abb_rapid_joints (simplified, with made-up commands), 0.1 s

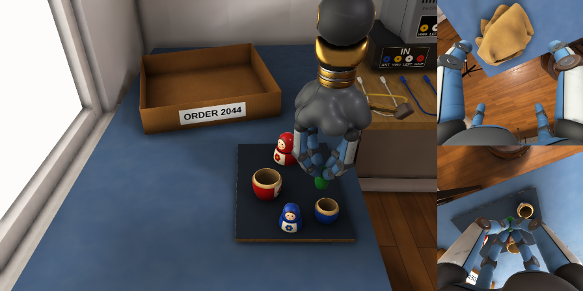R joints 65 98 -127 128 72 -56 59, 480 -345 105, 0 0 -100, 99 12 0, 11, tips 0 -15 178, 15 0 179, 0 15 178, -16 0 179. L joints -29 72 78 93 108 102 -150, 715 402 253, 0 0 -100, 0 -100 0, 195, tips 0 110 179, 110 0 179, 0 -110 179, -110 0 179. Torso joints 414. Camera 780 144 571, -16 -79 -59, -97 25 -6
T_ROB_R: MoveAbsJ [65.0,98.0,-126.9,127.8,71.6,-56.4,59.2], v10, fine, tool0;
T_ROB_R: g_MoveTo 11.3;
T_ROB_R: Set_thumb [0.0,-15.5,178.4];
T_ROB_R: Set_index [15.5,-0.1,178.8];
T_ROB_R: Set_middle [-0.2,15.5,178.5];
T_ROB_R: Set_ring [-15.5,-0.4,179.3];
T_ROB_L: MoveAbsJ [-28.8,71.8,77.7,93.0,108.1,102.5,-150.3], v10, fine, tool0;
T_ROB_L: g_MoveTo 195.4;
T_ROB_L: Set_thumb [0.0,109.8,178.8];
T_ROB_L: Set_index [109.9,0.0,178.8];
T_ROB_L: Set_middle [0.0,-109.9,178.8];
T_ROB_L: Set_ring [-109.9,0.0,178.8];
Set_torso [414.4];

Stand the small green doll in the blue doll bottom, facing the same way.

T_ROB_R: MoveAbsJ [63.4,96.2,-123.7,128.5,72.2,-60.1,74.6], v300, fine, tool0;
T_ROB_R: g_MoveTo 0.0;
T_ROB_R: Set_thumb [0.0,-7.9,174.1];
T_ROB_R: Set_index [3.3,-0.1,172.0];
T_ROB_R: Set_middle [0.0,4.5,172.3];
T_ROB_R: Set_ring [-2.5,-0.1,171.9];
T_ROB_L: MoveAbsJ [-28.8,71.7,77.8,93.0,108.2,102.4,-150.2], v10, fine, tool0;
Set_torso [415.3];
